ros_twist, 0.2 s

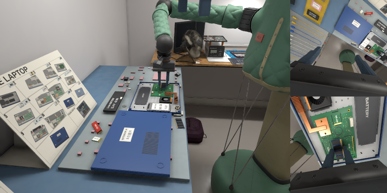R 654 -65 53, 0 0 -100, 96 -29 0, 29. L 740 462 445, 0 0 -100, 0 -100 0, 110. Base. Camera 921 911 467, -15 -89 -44, -98 18 -1

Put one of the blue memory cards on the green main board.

right_twist: {linear: {x: 0.001, y: 0.000, z: -0.029}, angular: {x: 0.00, y: 0.00, z: 0.00}}
right_gripper: {position: 0.000}
left_twist: {linear: {x: 0.000, y: 0.000, z: 0.000}, angular: {x: 0.00, y: 0.00, z: 0.00}}
left_gripper: {position: 0.110}
cmd_vel: {linear: {x: 0.000, y: 0.000}, angular: {z: 0.00}}
